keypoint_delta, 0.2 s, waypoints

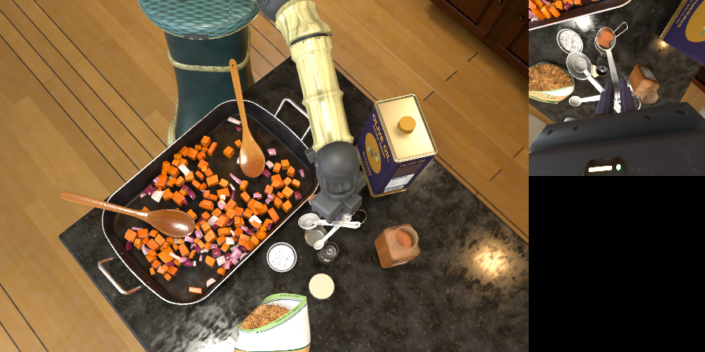R 166 1017 297, 16 98 -13, 69 -2 73, 11. Camera 1239, 1 94 35, 100 -1 0

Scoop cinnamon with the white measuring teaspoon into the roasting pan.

R454513504505501506492501489
